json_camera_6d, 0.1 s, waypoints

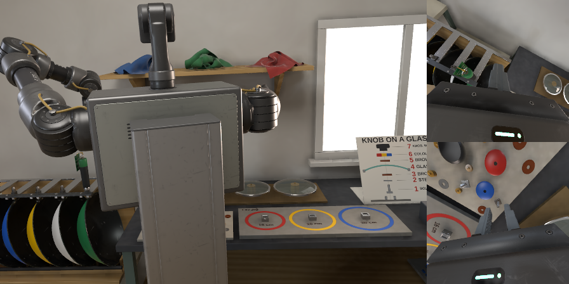R 11 249 1491, 5 97 25, -74 -14 66, 28. L -455 -28 1454, -14 51 85, 97 -11 23, 0. Base. Camera 1497, -5 -96 -26
{"right": {"position": [0.011, 0.249, 1.491], "rotation": [-0.672, 0.218, -0.708, -0.739, -0.139, 0.659], "gripper": 0.028}, "left": {"position": [-0.455, -0.028, 1.454], "rotation": [-0.208, -0.852, 0.480, 0.968, -0.109, 0.226], "gripper": 0.000}, "base": [0.000, 0.000, 0.000]}

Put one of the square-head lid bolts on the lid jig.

{"right": {"position": [0.010, 0.250, 1.491], "rotation": [-0.673, 0.218, -0.707, -0.738, -0.141, 0.660], "gripper": 0.028}, "left": {"position": [-0.454, -0.027, 1.455], "rotation": [-0.218, -0.850, 0.479, 0.965, -0.116, 0.234], "gripper": 0.000}, "base": [0.000, 0.000, 0.000]}
